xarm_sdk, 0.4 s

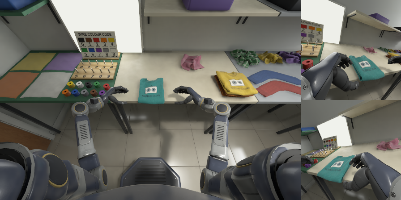R 493 -152 837, 15 82 -55, 97 0 26, 60, tips 15 9 124, 21 84 125, 4 84 125, -13 85 122, -28 87 109. L 492 148 836, 15 -82 -55, -97 0 -26, 60, tips 15 -10 124, 21 -84 125, 4 -84 125, -13 -85 122, -28 -87 109. Base. Head 0 55. Camera 105 0 1355, 57 0 -82, 0 -100 0
right.set_servo_cartesian([492.5, -152.5, 836.6, 154.8, -52.5, 110.2])
right.set_gripper_position(529)
right.move_thumb(14.7, 9.4, 124.4)
right.move_index(21.2, 84.3, 125.3)
right.move_middle(3.7, 83.9, 125.1)
right.move_ring(-13.0, 84.9, 121.9)
right.move_little(-27.9, 86.7, 109.1)
left.set_servo_cartesian([492.3, 148.2, 835.9, -155.1, -52.5, -110.1])
left.set_gripper_position(529)
left.move_thumb(15.1, -9.6, 124.3)
left.move_index(21.4, -84.4, 125.4)
left.move_middle(3.7, -84.4, 125.3)
left.move_ring(-12.6, -84.8, 121.9)
left.move_little(-27.5, -87.1, 109.1)
base.move(0.0, 0.0, 0.0)
head.move(0.1, 54.9)

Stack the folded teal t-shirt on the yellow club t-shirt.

right.set_servo_cartesian([490.3, -152.3, 828.4, 145.9, -50.0, 117.2])
right.set_gripper_position(531)
right.move_thumb(14.8, 9.2, 124.4)
right.move_index(21.2, 84.5, 125.2)
right.move_middle(3.7, 83.3, 125.1)
right.move_ring(-12.9, 85.1, 121.9)
right.move_little(-27.7, 86.5, 109.1)
left.set_servo_cartesian([490.2, 147.9, 828.9, -146.1, -50.0, -117.1])
left.set_gripper_position(531)
left.move_index(21.3, -84.6, 125.4)
left.move_middle(3.7, -83.8, 125.3)
left.move_ring(-12.5, -85.0, 122.0)
base.move(0.2, 0.0, 0.0)
